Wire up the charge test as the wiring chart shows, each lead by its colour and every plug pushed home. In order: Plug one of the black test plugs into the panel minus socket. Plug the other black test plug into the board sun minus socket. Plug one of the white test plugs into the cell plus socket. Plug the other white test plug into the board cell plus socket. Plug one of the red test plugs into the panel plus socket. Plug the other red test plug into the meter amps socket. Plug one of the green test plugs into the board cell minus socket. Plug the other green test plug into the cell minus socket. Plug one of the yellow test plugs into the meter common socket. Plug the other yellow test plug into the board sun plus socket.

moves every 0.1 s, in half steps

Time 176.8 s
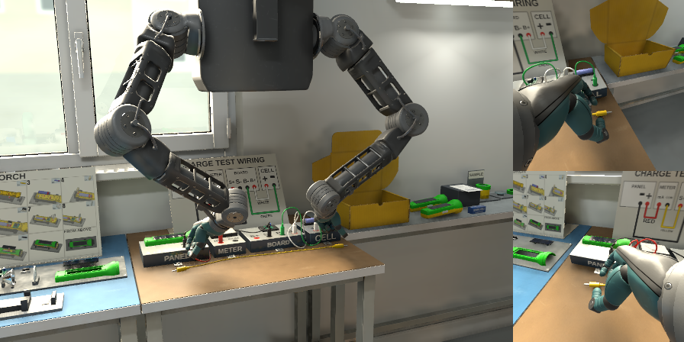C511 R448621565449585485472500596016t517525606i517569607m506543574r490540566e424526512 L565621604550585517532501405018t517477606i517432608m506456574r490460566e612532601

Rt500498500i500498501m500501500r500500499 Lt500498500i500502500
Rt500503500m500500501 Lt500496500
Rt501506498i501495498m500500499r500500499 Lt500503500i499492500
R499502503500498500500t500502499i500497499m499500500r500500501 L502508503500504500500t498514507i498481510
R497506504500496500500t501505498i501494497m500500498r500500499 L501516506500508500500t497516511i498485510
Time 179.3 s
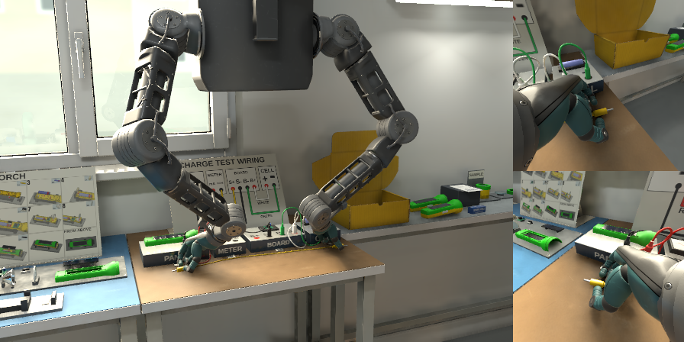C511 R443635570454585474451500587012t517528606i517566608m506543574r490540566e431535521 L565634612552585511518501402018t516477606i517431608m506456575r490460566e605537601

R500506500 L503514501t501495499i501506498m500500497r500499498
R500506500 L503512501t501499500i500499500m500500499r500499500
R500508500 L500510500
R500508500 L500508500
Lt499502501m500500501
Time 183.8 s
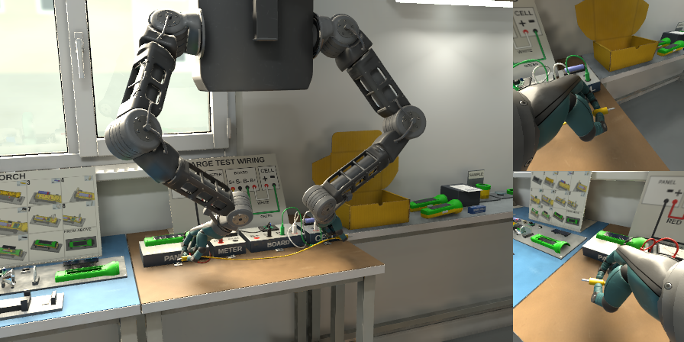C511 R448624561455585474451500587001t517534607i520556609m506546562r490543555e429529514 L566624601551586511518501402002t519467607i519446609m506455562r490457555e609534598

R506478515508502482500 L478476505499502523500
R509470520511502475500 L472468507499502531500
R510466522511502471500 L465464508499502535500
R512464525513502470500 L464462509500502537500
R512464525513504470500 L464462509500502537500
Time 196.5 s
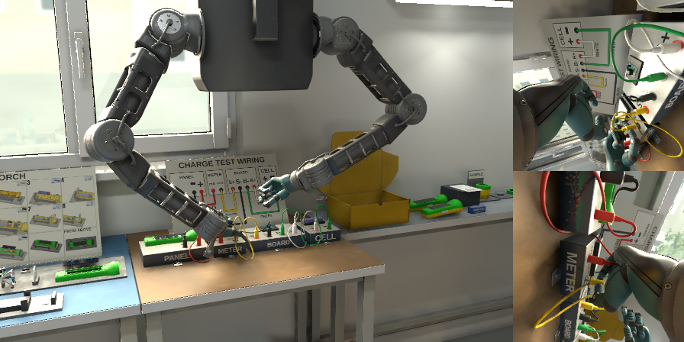C511 R481619608569543558439491579001t516535607i519555609m506546563r490543556e410534531 L502598615418552479526501403013t518473606i518433608m506456574r490460566e618524623

hold
hold
hold
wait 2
L487512501t499509501i499491500
L470524500
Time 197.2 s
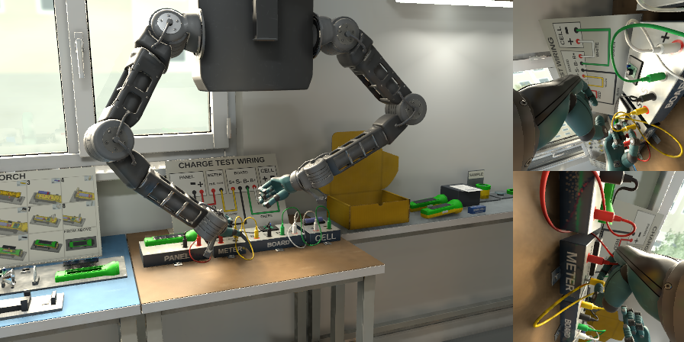C511 R482619608569543558439491579001t517535606i519555609m506546563r490543556e410534531 L501599615418553479526501403016t517475606i517431608m506456574r490460566e617525622

L457534501t499507500i499493500
L455538502
L454540503
L454540500
L459540496
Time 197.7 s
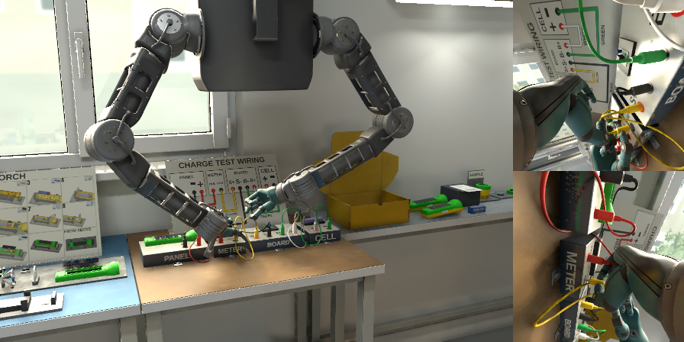C511 R481619608569543558439491579001t516535607i519555609m506546563r490543556e410534531 L489609615417552479526501403027t516482606i516424608m506456574r490460566e606534621

L466536492
L476528493
L484518495
L492512498
L495508498
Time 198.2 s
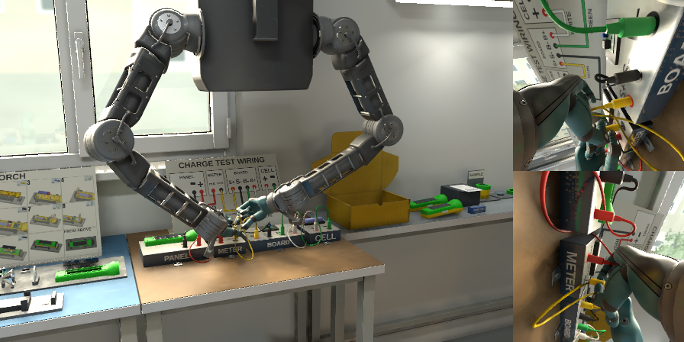C511 R481619608569543558439491579001t516535607i519555609m506546563r490543556e410534531 L483616614417552479526501403027t516482606i516424608m506456574r490460566e599539619

hold
L499500498
hold
hold
hold
Lt500495500i500505500
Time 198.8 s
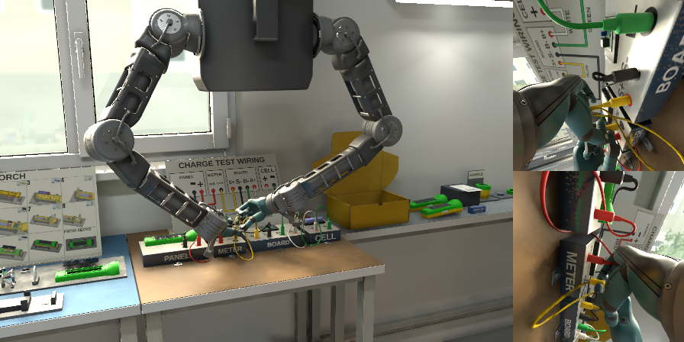C511 R481619608569543558439491579001t516535607i519555609m506546563r490543556e410534531 L483616613418552479526501403026t516482606i516424608m506456574r490460566e598540619

hold
Li501505500
Li501505500
Li501505500
Lt501498500i501505500
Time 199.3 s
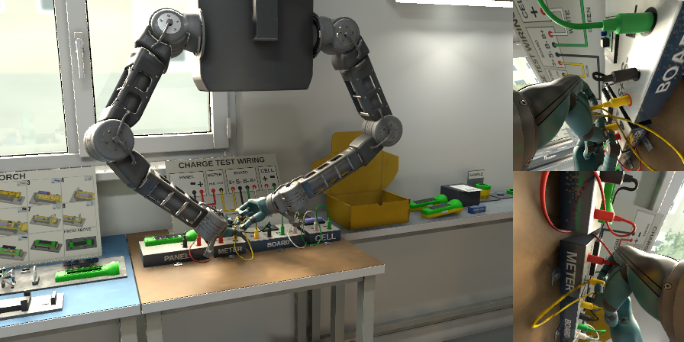C511 R481619608569543558439491579001t516535607i519555609m506546563r490543556e410534531 L483616613418552479526501403017t516477607i518433608m506456574r490460566e598540619

Lt501497500i500505500
Lt501496500i500505500
Lt500496500i500505500
Lt500496500i501505500
Lt500496500i501505500
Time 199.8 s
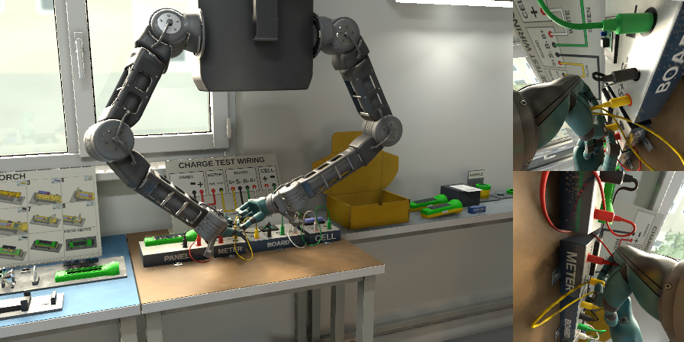C511 R481619608569543558439491579001t516535607i519555609m506546563r490543556e410534531 L483616613418552479526501403007t517471607i518441608m506456574r490460566e598540619

Lt500496500i500505500
Lt500496500i500505500
Lt500496500i500505500
Lt501496499i501505499
Lt500496500i501505499
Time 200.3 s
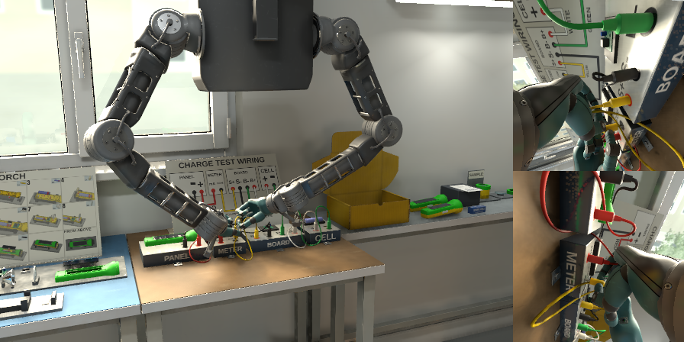C511 R481619608569543558439491579001t516535607i519555609m506546563r490543556e410534531 L483616613418552479526501403000t518465606i519448608m507456574r490460566e598540619

Lt500496500i501505499
Lt500496500
Lt500495499
Lt500498498i500503498
Lt501495497i501506496m500500498r500500498
Lt501492496i502508495m500500497r500500497
L503500501t501492496m500500497r500500497
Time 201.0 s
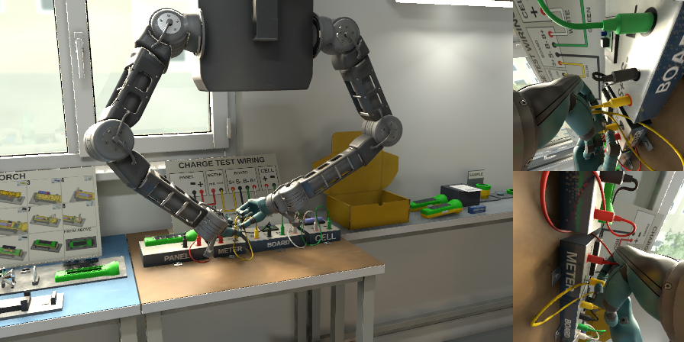C511 R481619608569543558439491579001t516535607i519555609m506546563r490543556e410534531 L483616613418552479526501403000t518463607i519450608m507456573r490460564e598540619

L505498502m500500497r500500497
L510496501m500500497r500500497
L514492501m500500497r500500497
L517492502m500500497r500499497
L517494502m500500497r500499497
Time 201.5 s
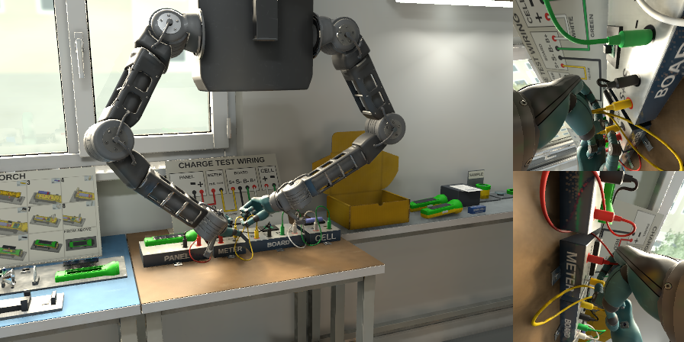C511 R481619608569543558439491579001t516535607i519555609m506546563r490543556e410534531 L485615614418552479526501403000t518463607i519450608m507456568r490459559e601538619

L513494502m500500497
L510494501m500500497r500499498
Lm500500497
Lm500499498r500499499
Lm500499498r500499499
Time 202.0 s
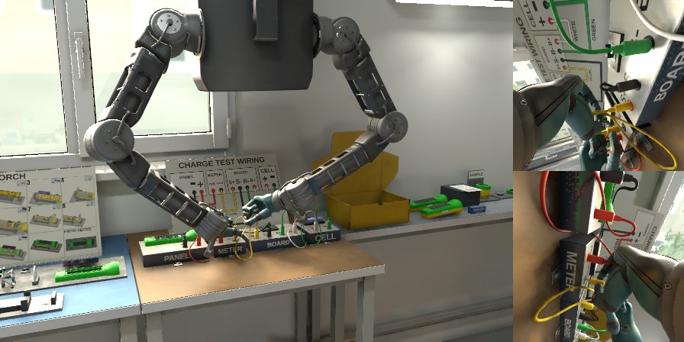C511 R481619608569543558439491579001t516535607i519555609m506546563r490543556e410534531 L487614614418552479526501403000t518463607i519450608m507455564r490458556e603537620

hold
hold
R500506500503500501500
R501512497506500503500
R500516496510498501500
R500516496512500500500
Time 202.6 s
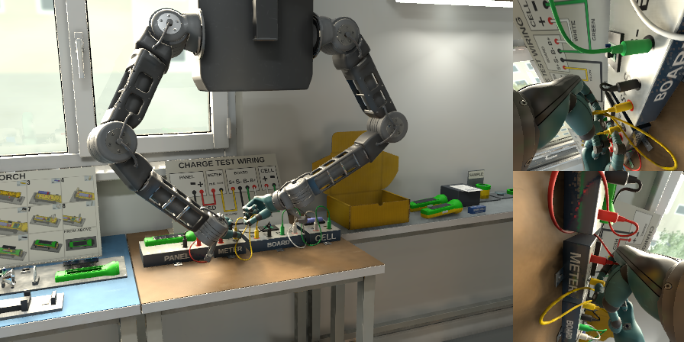C511 R482620608568540561439486578000t516535606i518555609m506546563r490543556e411536532 L487614614418552479526501403000t518463607i519450608m507455563r490457555e603537620

R503514496508500507500
R503512498502500512500
R504512500493500508500
R504512503487500501500
R499512503487500493500
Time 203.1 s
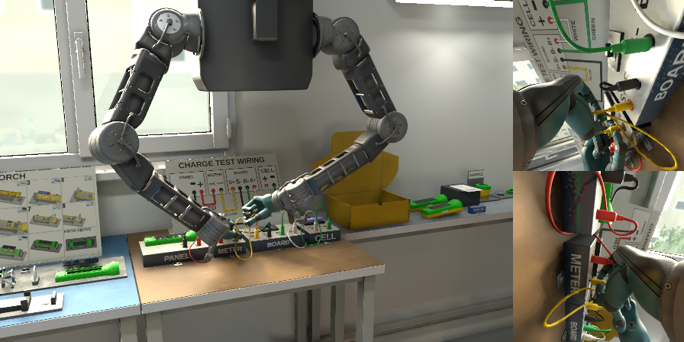C511 R482621608567545559440486579000t515535606i518556609m506546563r490543556e413536531 L487614614418552479526501403000t518463607i519450608m507455563r490457555e603537620

R498514501493500488500
R497516499502500487500
R498516497509500491500
R501514497506500499500
R503508498504500507500
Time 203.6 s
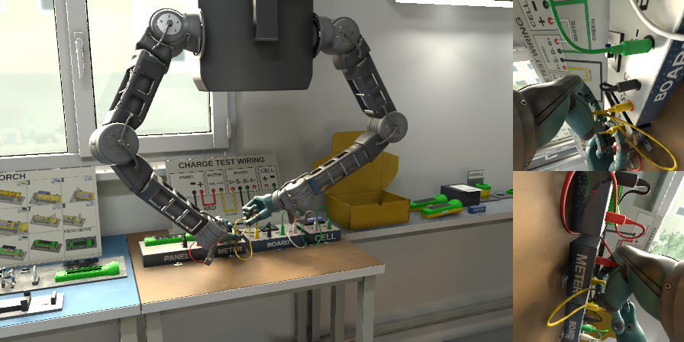C511 R481622608569540560439487578000t514535606i518556609m506546563r490543556e412537533 L487614614418552479526501403000t518463607i519450608m507455563r490457555e603537620

R503508498499500507500
hold
hold
R502504499500500500500t506520488 Li502507495
R502500499t505514493i503487490m500500502r500499502 L500500500t500498498i500500498m500500502r500501502
R502498499t504502498i501500496m500498506r500497506 L499502498t499508500i498487500m500501505r500501505
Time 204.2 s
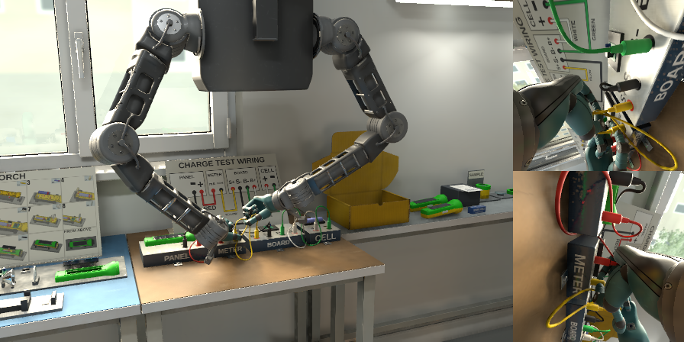C511 R481622608568542560439486578000t515535606i519556609m506545564r490543557e412536533 L487614614418552479526501403000t518463606i519449607m507455564r490458557e603537620

R499496498t503494501i499509498m500499507r500499507 L497502499t499514501i497480500m500503508r500502509
R491488491t502493500i499511499m500500506r500499506 Lt499515501i497481500m499501508r500502508
R481476486498498501500t501491501i498510501m500500506r500499505 L500498500t500510501i499489500m499500506r500501505
R472458474489498501500t500496500i499505501 L510490501t500506499
R468442467485500502500t500499500i500500501 L523478503
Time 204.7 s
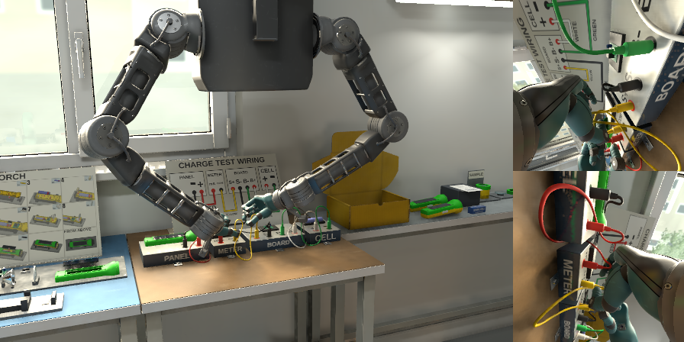C511 R478617605567544559439488578014t518526606i517568608m506544574r490540566e407532529 L488613614418552479526501403023t517480607i517428607m506457574r490460566e603537620

R460426465484500500500 L535464506t500501499
R451418466487500501500i500498500 L544450505t500499500
R445414467491500500500 L555438504500502500500
R442416470494500501500 L564432499500504500500t500498500
R441416473496500500500 L574434497500510500500
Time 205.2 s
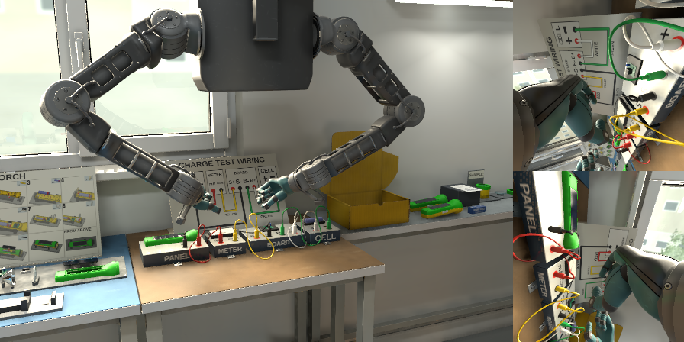C511 R465596595567551553440496580013t518527606i517566608m506544574r490540566e388511523 L500600615418553480524501403023t517480606i517427608m506457574r490460566e616525622

R441418473497500499500 L582442495501516502500
R444424474497500499500 L585448496499518503500
R450432475496498500500 L585450496499520503500
R460444481 L586450498500520500500
R471458484497500499500 L587450495500520500500
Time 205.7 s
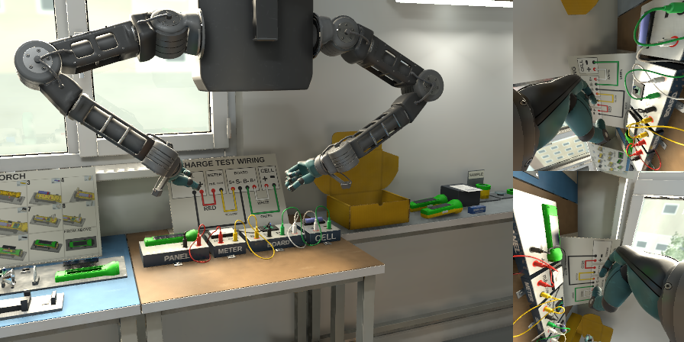C511 R451576588567554551439499580013t518527606i517566608m506544574r490540566e372490531 L524584615415553494507501400022t517479606i517427608m506457574r490460566e630507622

R483476491 L580454496501518502500
L570460498501516502500
L555466497500512500500
L544474496500510500500
L524486498
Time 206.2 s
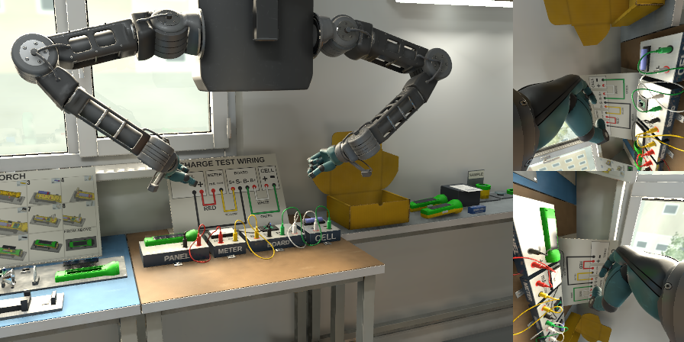C511 R450574587567553551440500580013t518527606i517566608m506544574r490540566e370485533 L540575615415552505495501400022t517479606i517427608m506457574r490460566e636492624

hold
hold
hold
hold
hold
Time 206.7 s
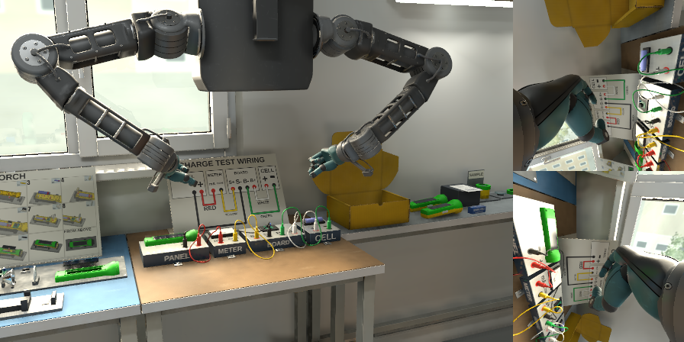C511 R450574587567553551440500580013t518527606i517566608m506544574r490540566e370486533 L540574615415552505495501400022t517479606i517427608m506457574r490460566e636491624

hold
hold
hold
hold
hold
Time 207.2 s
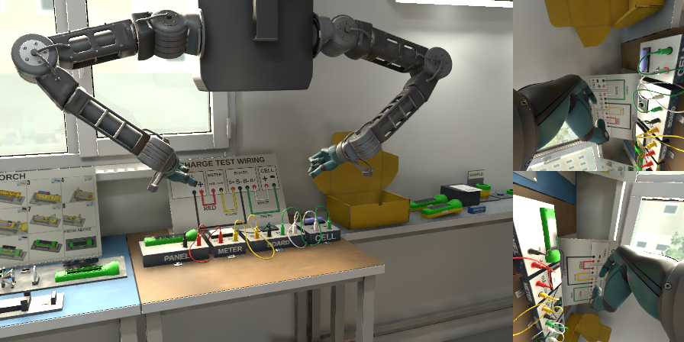C511 R450574587567553551440500580013t518527606i517566608m506544574r490540566e370486533 L540574615415552505495501400022t517479606i517427608m506457574r490460566e636491624

done
